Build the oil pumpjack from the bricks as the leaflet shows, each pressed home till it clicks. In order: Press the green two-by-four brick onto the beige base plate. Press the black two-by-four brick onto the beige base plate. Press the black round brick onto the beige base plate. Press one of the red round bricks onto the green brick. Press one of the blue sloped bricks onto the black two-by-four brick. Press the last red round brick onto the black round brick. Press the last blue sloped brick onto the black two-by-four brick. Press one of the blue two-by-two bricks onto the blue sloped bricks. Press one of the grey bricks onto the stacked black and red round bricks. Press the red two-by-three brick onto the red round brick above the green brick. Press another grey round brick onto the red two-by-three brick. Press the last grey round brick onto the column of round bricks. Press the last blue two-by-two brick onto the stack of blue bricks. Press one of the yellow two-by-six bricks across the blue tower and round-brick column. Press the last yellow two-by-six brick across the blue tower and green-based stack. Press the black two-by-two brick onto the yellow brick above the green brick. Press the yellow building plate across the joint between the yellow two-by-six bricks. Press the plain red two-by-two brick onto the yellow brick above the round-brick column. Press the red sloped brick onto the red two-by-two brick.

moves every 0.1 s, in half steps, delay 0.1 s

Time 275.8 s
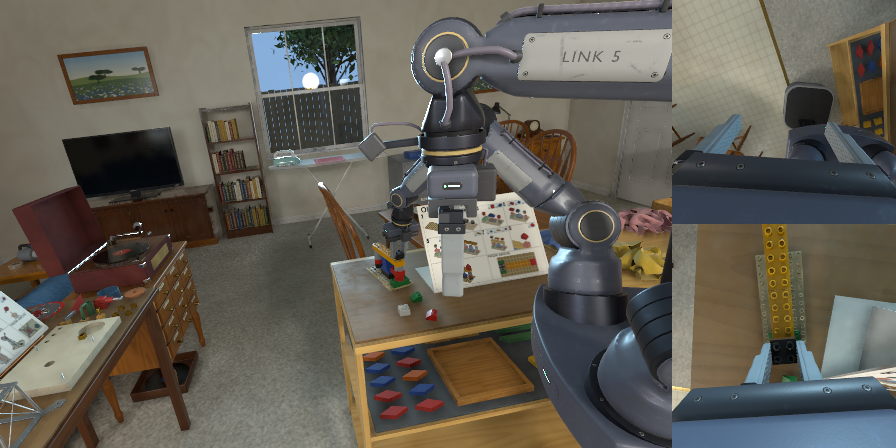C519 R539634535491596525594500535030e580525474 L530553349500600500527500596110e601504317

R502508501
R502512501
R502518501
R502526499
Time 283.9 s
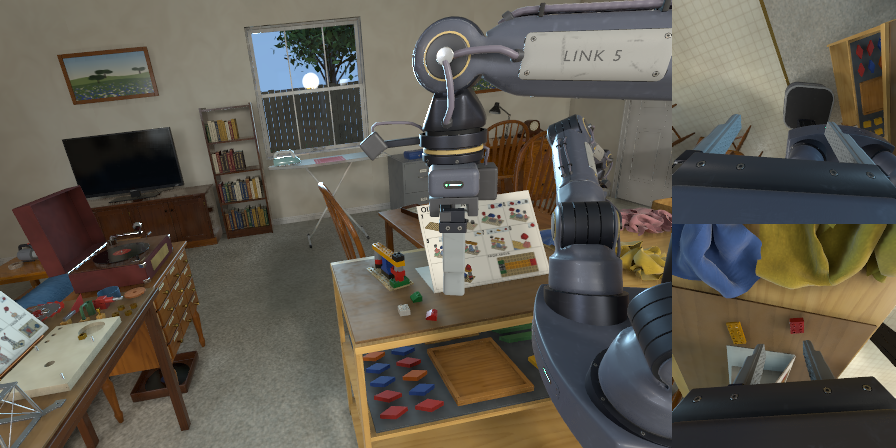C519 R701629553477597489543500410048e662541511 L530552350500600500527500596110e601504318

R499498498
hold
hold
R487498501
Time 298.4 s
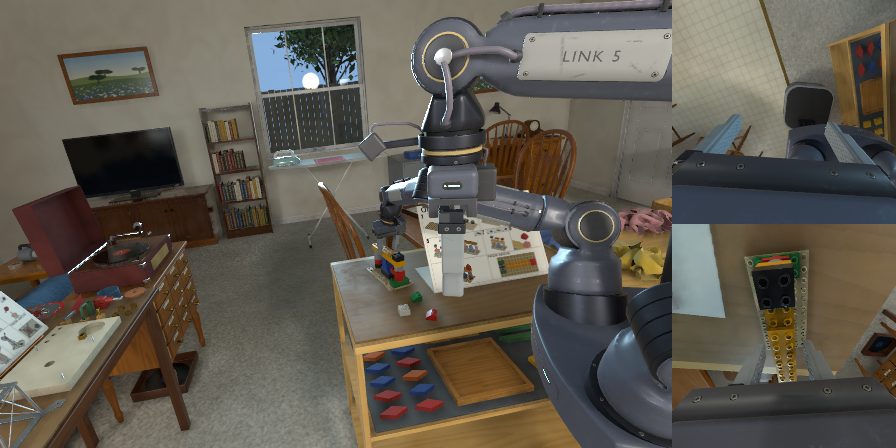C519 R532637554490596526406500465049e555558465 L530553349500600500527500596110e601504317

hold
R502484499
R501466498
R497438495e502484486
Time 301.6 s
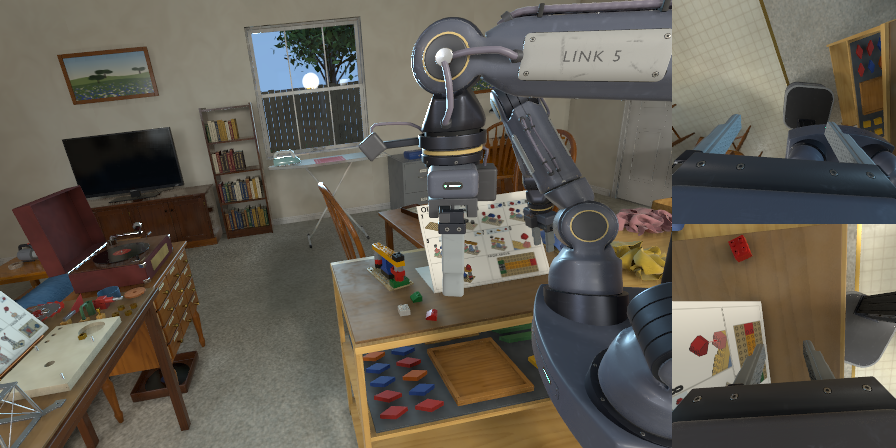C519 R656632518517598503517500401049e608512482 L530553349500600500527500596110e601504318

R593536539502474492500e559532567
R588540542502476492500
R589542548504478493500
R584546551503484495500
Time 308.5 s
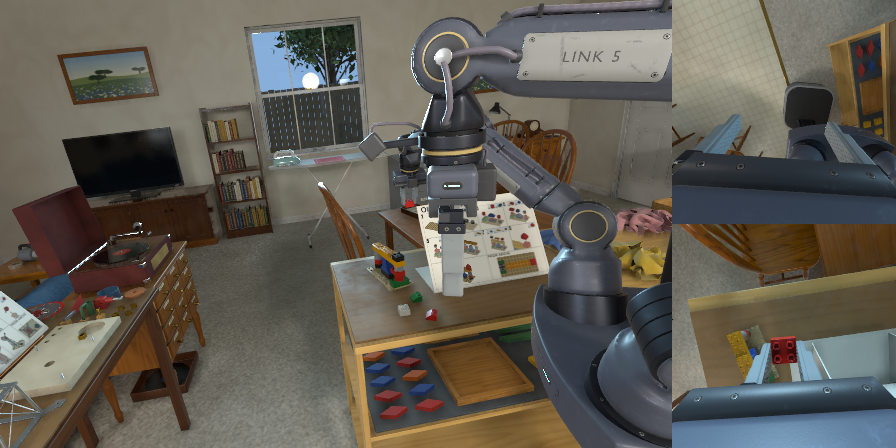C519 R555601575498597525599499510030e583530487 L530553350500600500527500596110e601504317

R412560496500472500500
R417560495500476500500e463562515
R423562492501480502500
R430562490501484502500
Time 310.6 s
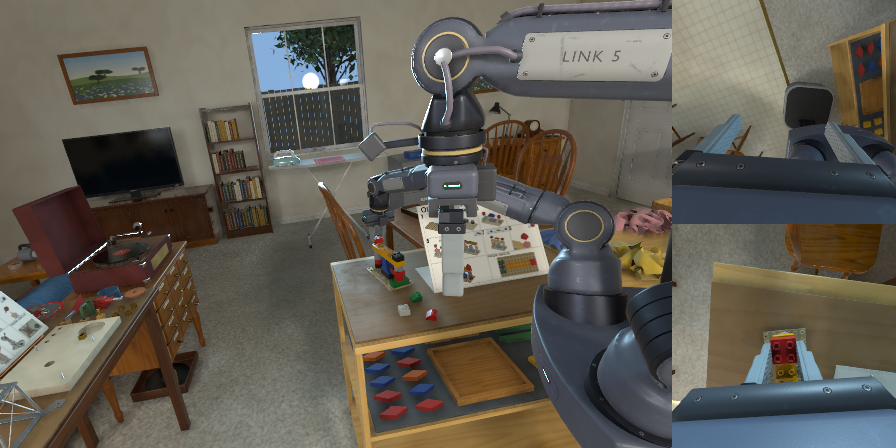C519 R525632572491597524594500535030e570557493 L530553350500600500527500596110e601504317

R503508497
R501508498
R502512499
R502520499
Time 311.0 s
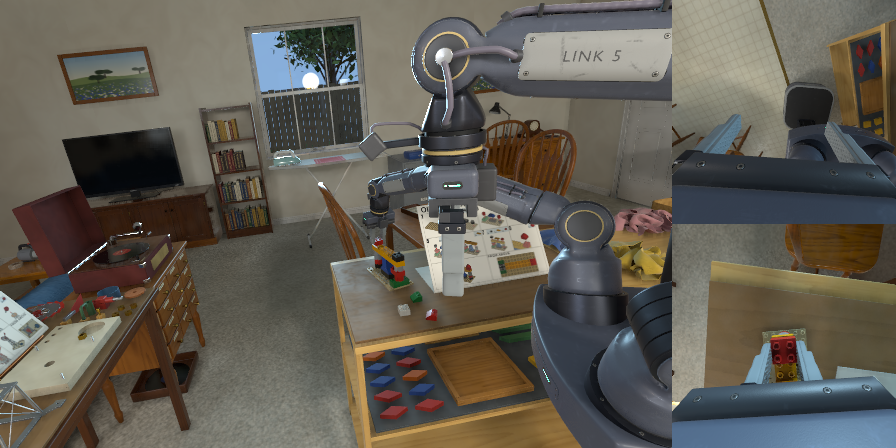C519 R525634572491597524594500535030e570557493 L530553349500600500527500596110e601504317

R502526499500500500500
R502528499
hold
hold
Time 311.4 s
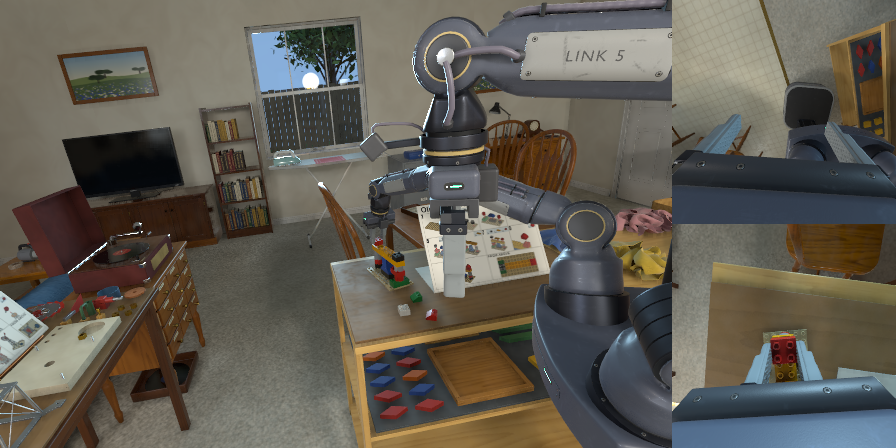C519 R525634572490596525594501535030e570557493 L530553349500600500527500596110e601504318

R502512499
R502500499
R500498500
hold
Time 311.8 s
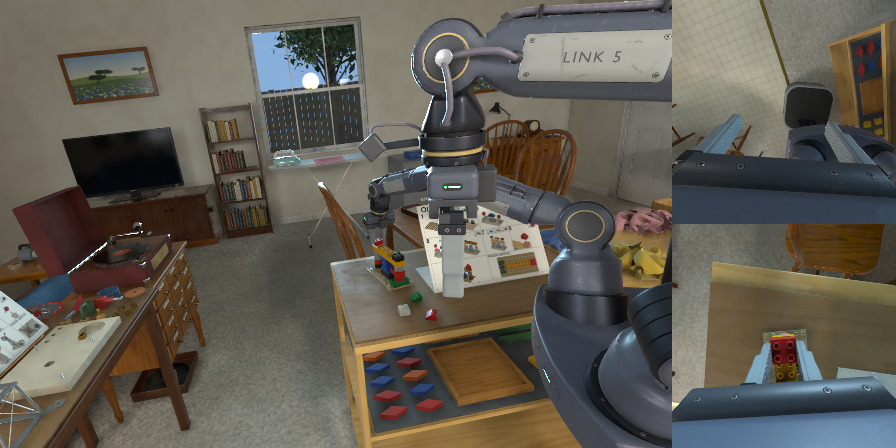C519 R525634572491596525594500535030e570557493 L530553349500600500527500596110e601504318

hold
R501496496
hold
R503498495
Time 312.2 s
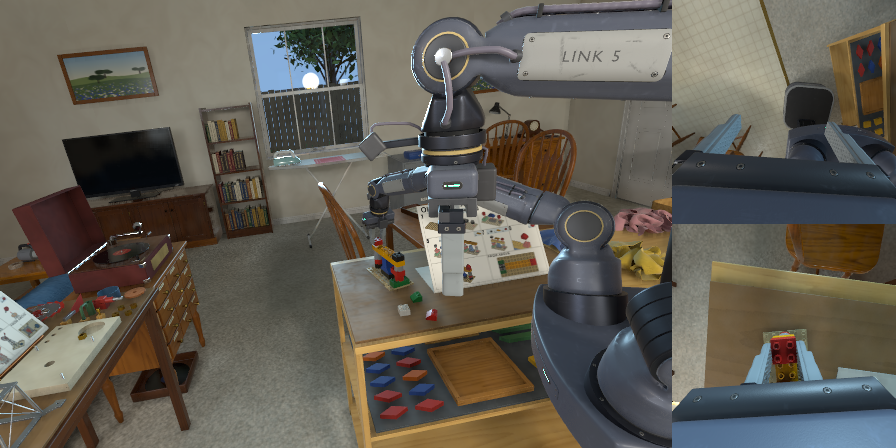C519 R525634572491597524594500535030e570557493 L530553350500600500527500596110e601504317

R505498497
R505498497
R504498501
hold
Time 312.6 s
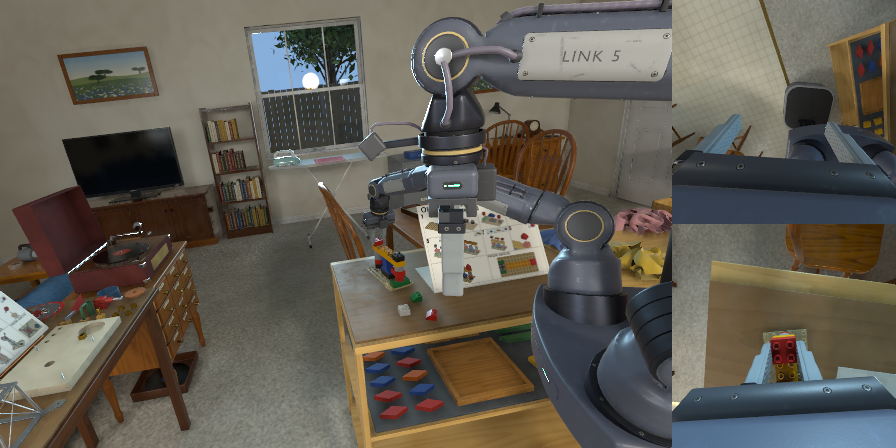C519 R525634572491597525594500535030e570556493 L530553350500600500527500596110e601504317

R501498502
R499498502
R498498499
R497498495
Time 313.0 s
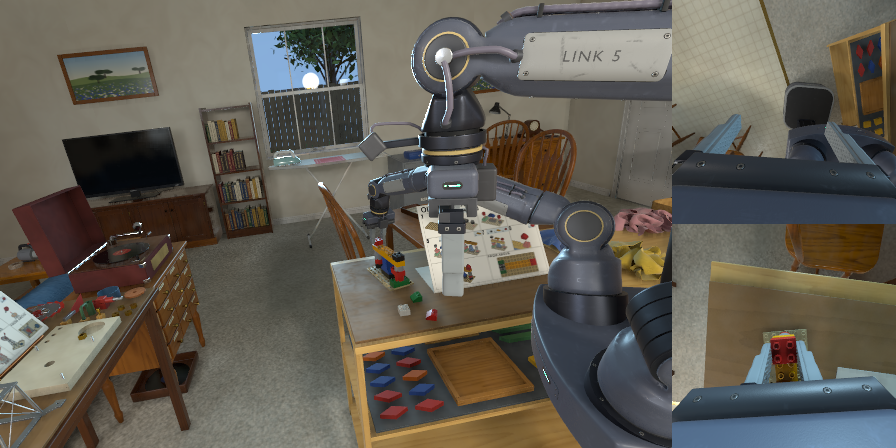C519 R525634573491597524594500535030e570557494 L530553349500600500527500596110e601504317

R500498494
R504498493
R505500497
R502502499
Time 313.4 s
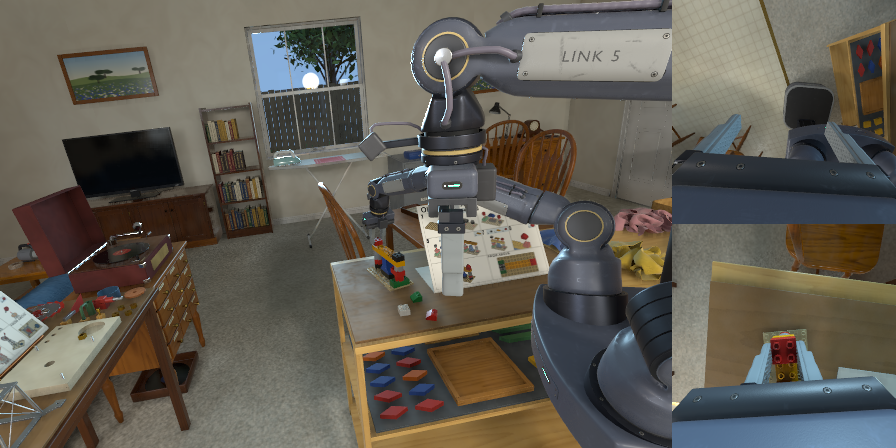C519 R525634572491596525594500535030e570557493 L530553350500600500527500596110e601504317

R502506501
R502510501
R502518501
R502524501
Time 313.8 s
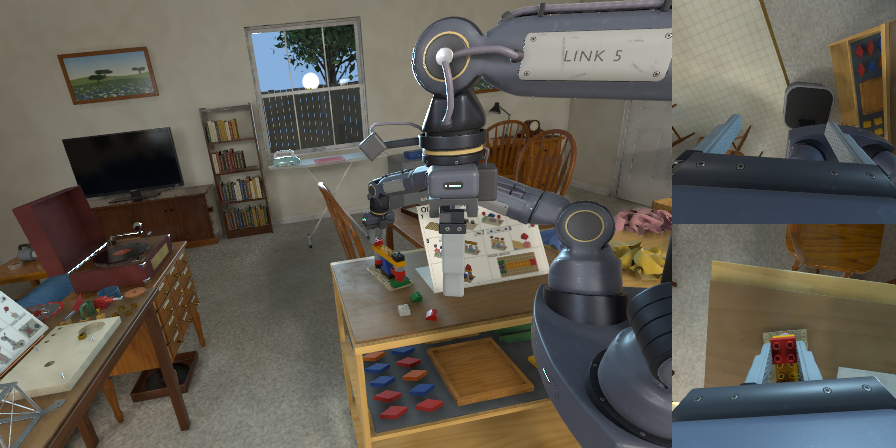C519 R525634572491596525594500535030e570557493 L530553349500600500527500596110e601504317

hold
hold
hold
R502510499498500499518
R502500499500500500500
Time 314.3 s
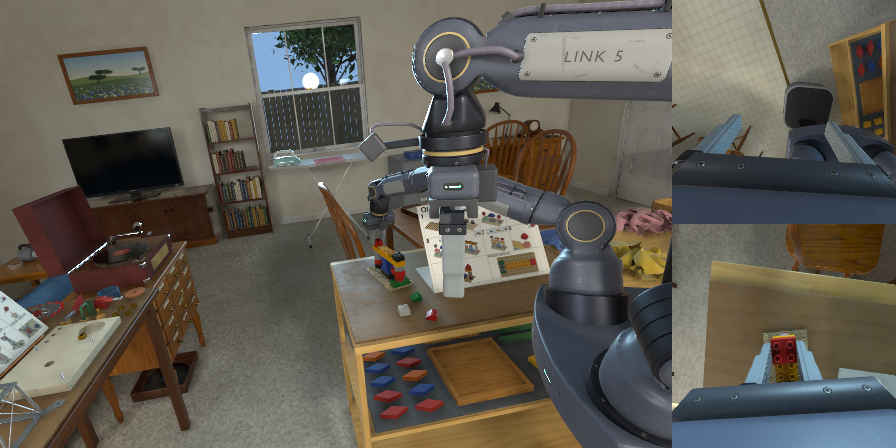C519 R525635572491596525594500535030e570558493 L530553349500600500527500596110e601504318

R502498499
hold
hold
hold
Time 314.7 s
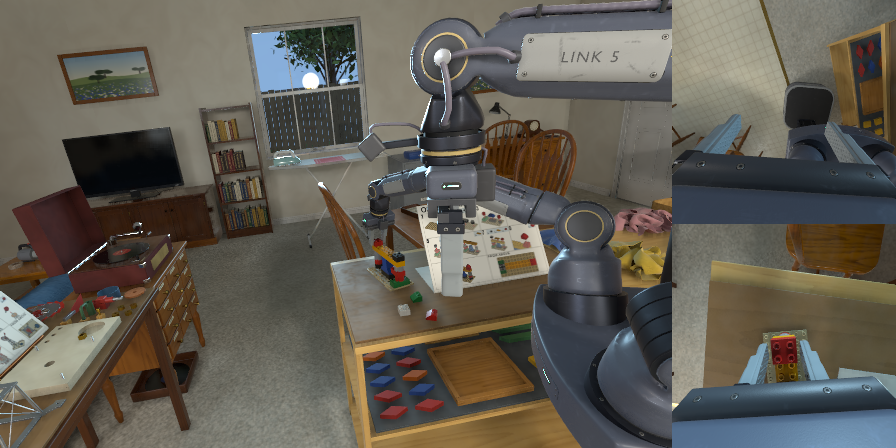C519 R525635572491596525594500535047e570557493 L530553350500600500527500596110e601504318

R502496499
hold
hold
hold
R502484499
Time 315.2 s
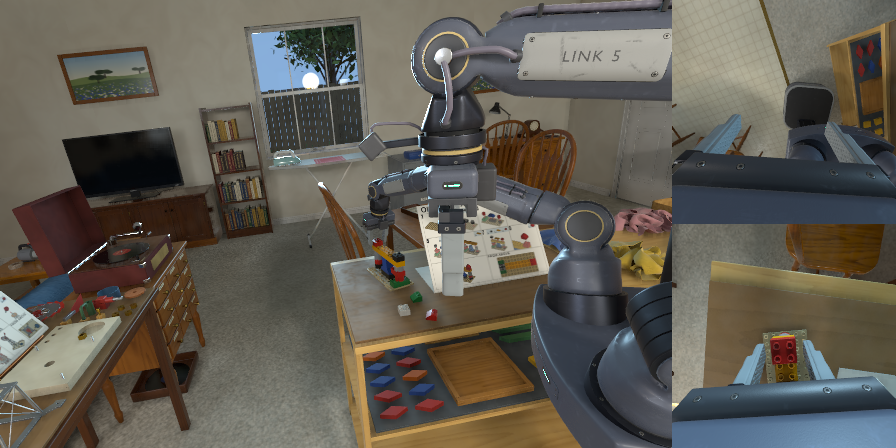C519 R525635572491596525594500535048e570557493 L530553350500600500527500596110e601504317

R503468495
R514456471500496500500e498454468
R525456443500490500500
R532464417500484500500
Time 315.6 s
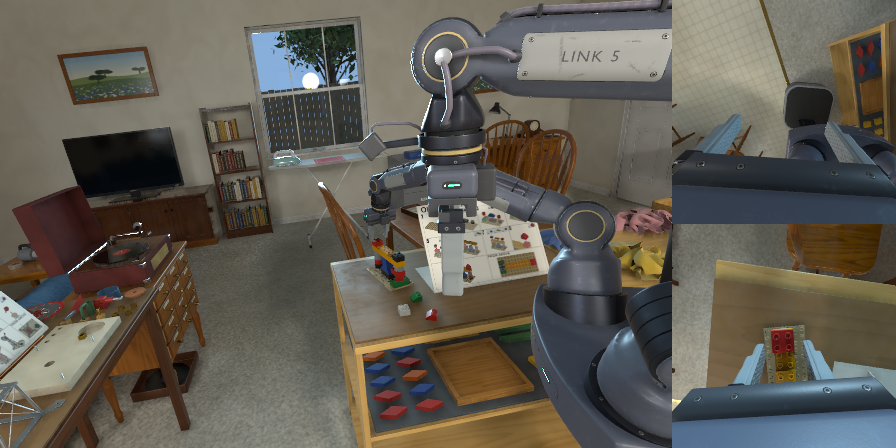C519 R527629569490596525593500537048e570551490 L530553350500600500527500596110e601504317

R540480403500478500500
R541494397500474500500
R541500399499472498500
R540504401499472498500
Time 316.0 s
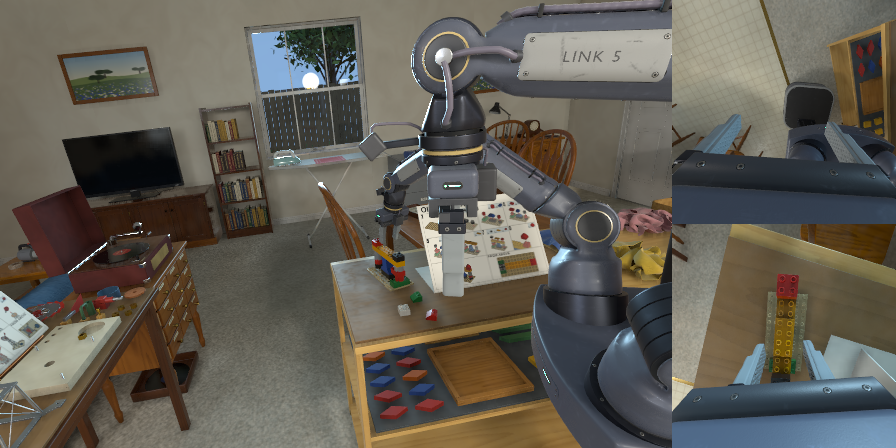C519 R534625548485596523585500552048e575531477 L530553349500600500527500596110e601504317

R540508401498470499500
R540512401498468499500
R539514401501468498500
R538518404501468498500
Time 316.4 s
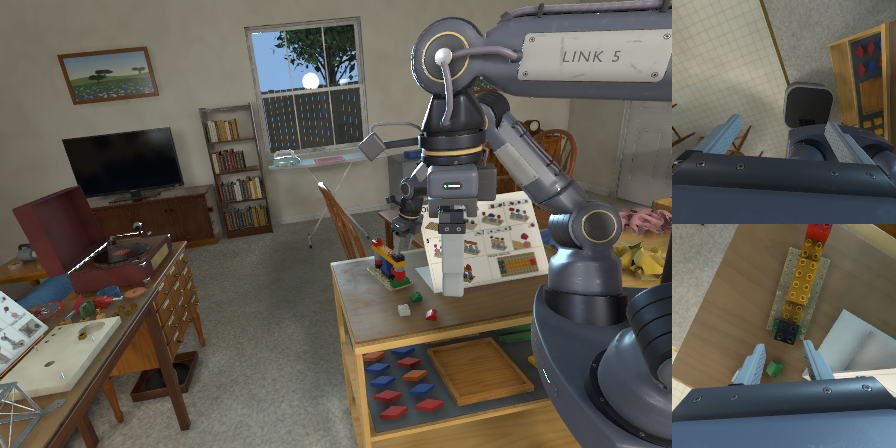C519 R543627528481596519571500570048e585518470 L530553349500600500527500596110e601504317

R538522404498468499500
R539526405498468499500
R537530406498470499500
R535536406498472499500
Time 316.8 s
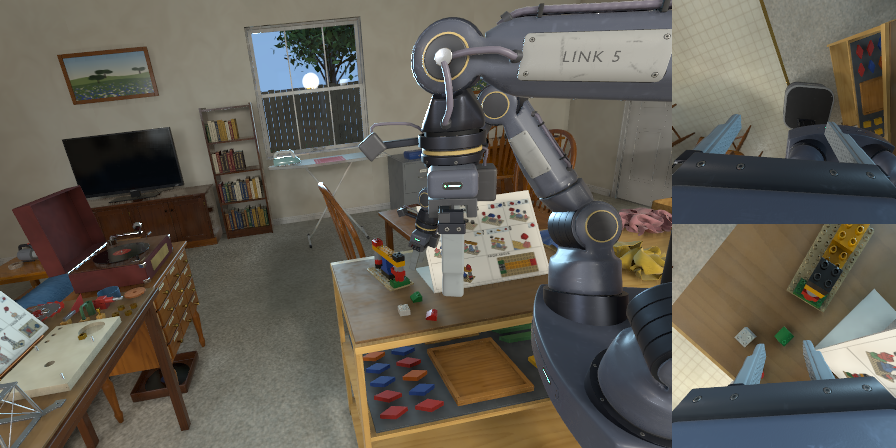C519 R550632507477596514553500585048e594512467 L530553349500600500527500596110e601504318

R535544408500474500500
R530550417500478500500
R523556428498482499500
R514556446498488499500
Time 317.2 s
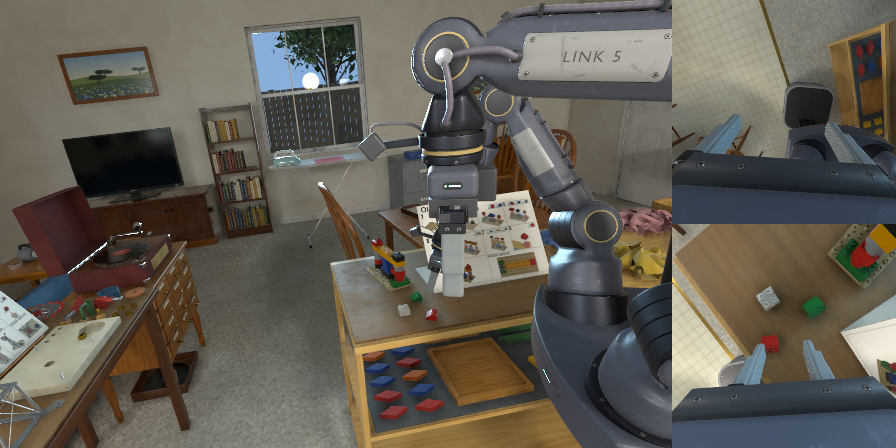C519 R557642489475596510536500593048e596512469 L530553349500600500527500596110e601504318

R507552467
R502538484
R500522494
hold
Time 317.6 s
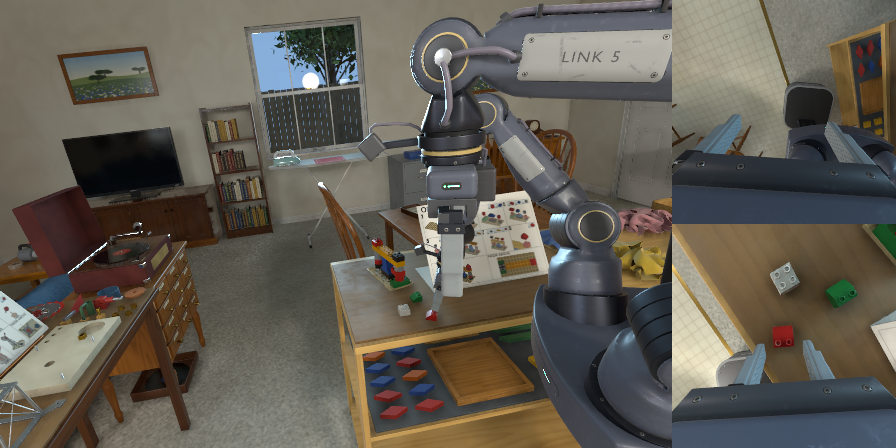C519 R558652482475597509533500594048e589518475 L530553349500600500527500596110e601504318

R500502500
hold
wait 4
R501500502
hold
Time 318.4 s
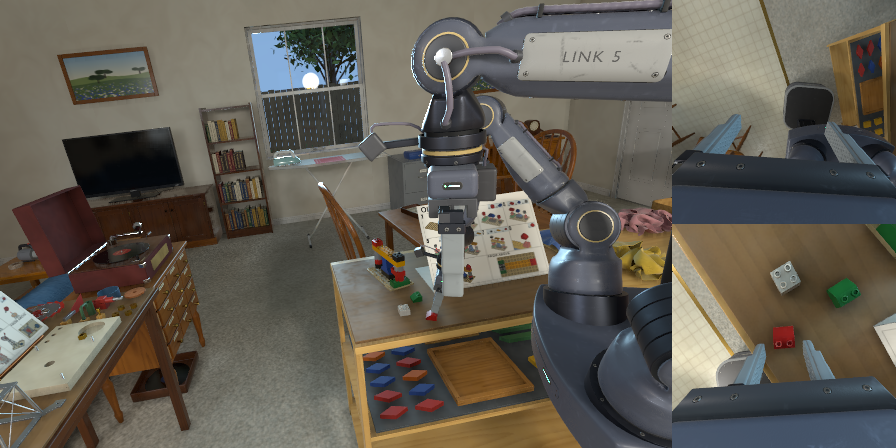C519 R558653482475597508533500594048e588520476 L530553349500600500527500596110e601504318

hold
hold
R496516499
R489534501
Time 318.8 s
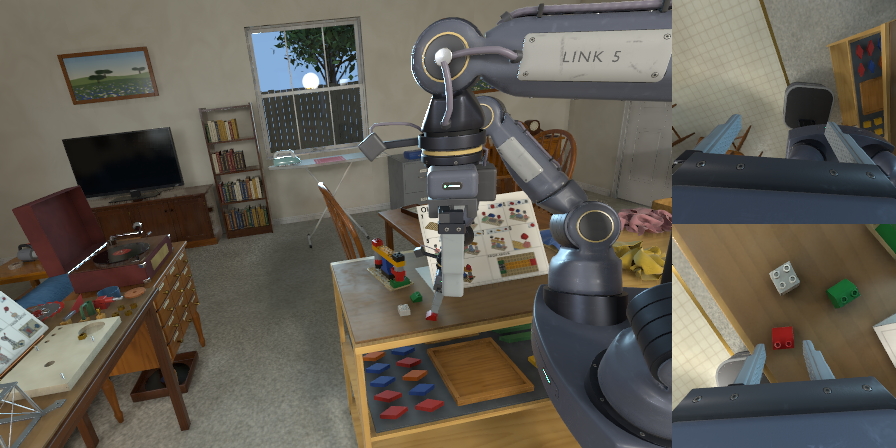C519 R558653483475597508533500594048e588520476 L530553349500600500527500596110e601504318

R489536501
R493526502500500500460
R498514499500500500460
R500506500500500500460
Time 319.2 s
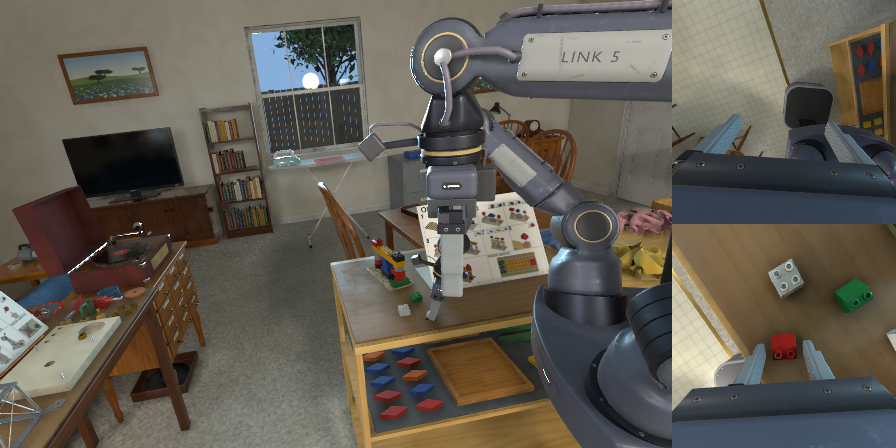C519 R555660483476597508533500594048e582526480 L530553349500600500527500596110e601504318

R500500500500500500460
R502500501500500500469
hold
R502498501
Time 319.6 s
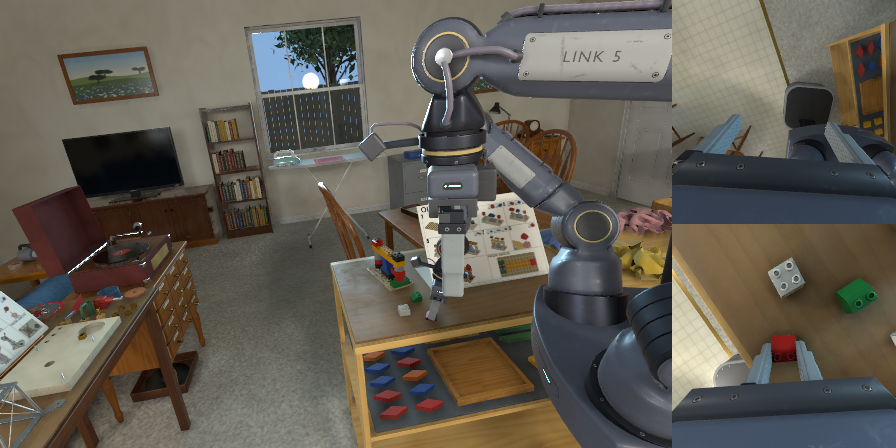C519 R555661483476597508533500594030e582527480 L530553349500600500527500596110e601504317

hold
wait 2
R504486499
R509470498
R509446504500502500500
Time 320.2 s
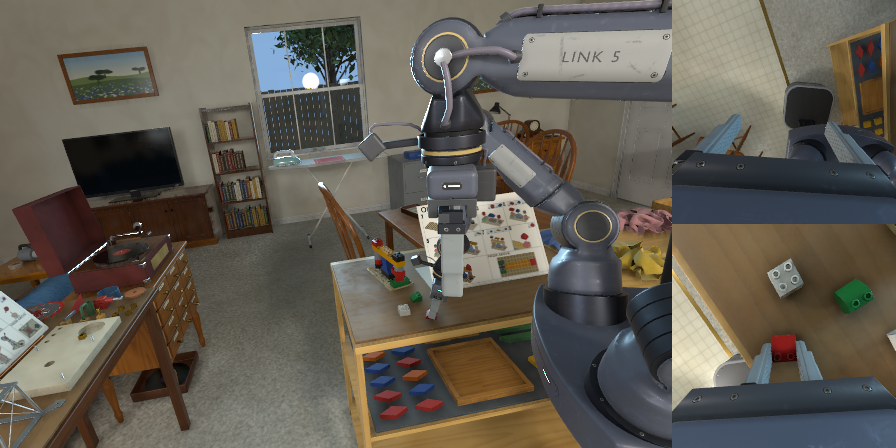C519 R555659483476597508533500594030e582526479 L530553349500600500527500596110e601504318

R506426516500506500500
R495420536500512500500
R486424554500516500500
R478432567500522500500
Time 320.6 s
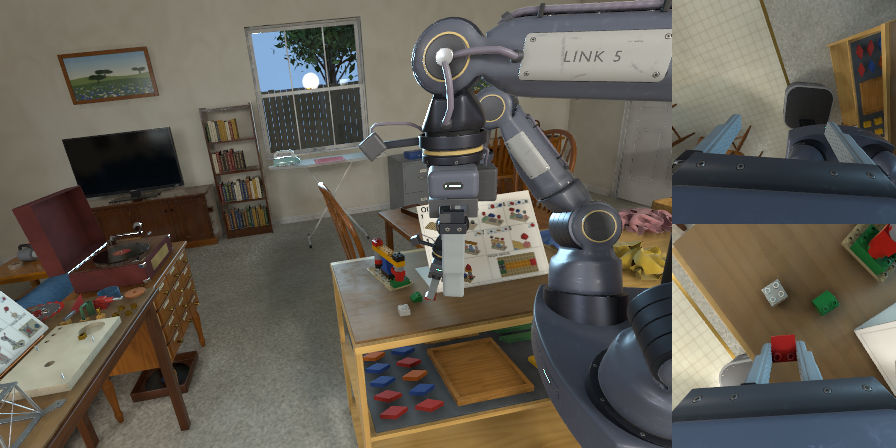C519 R555644488476597510539500592030e592515471 L530553349500600500527500596110e601504318

R476436574500524500500e505484458
R473442578500526500500e492494467
R473450580502528501500e484504483
R471458586502530499500
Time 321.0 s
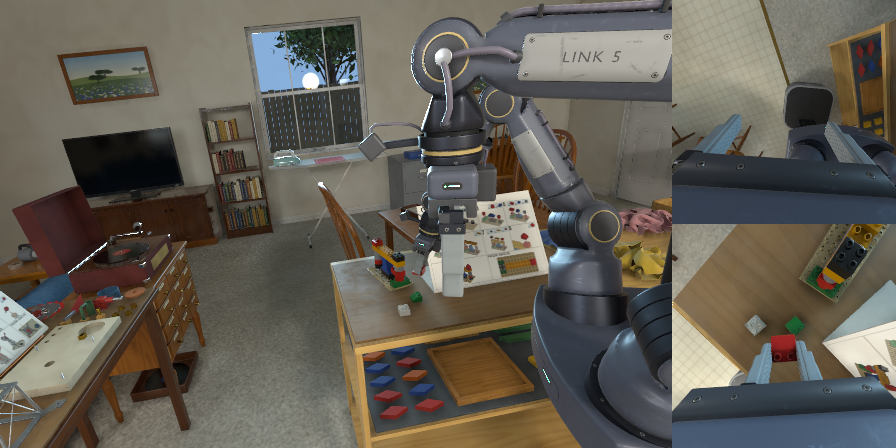C519 R550631504478597513555501584030e594511463 L530553349500600500527500596110e601504318

R471466586500528500500
R471470587500530500500
R470476591502530501500
R468482589502530501500
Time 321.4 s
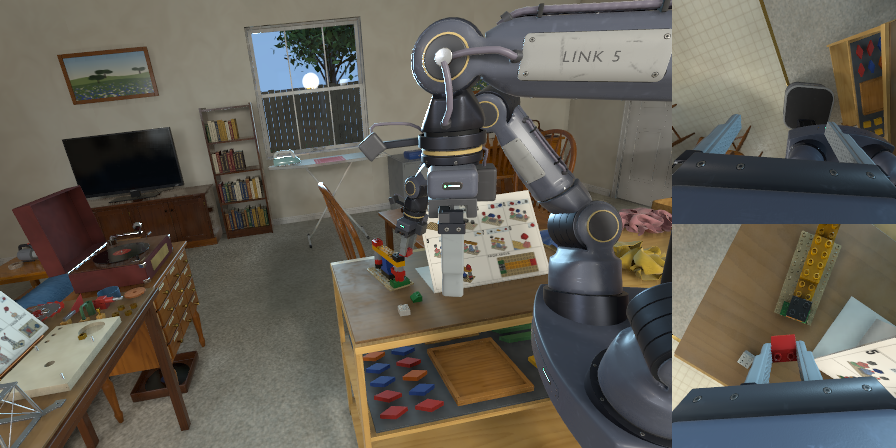C519 R543624523482597518572500570030e588514464 L530553349500600500527500596110e601504318

R468486589499528502500
R470488591499528502500
R469492593502528501500
R468496591502526501500
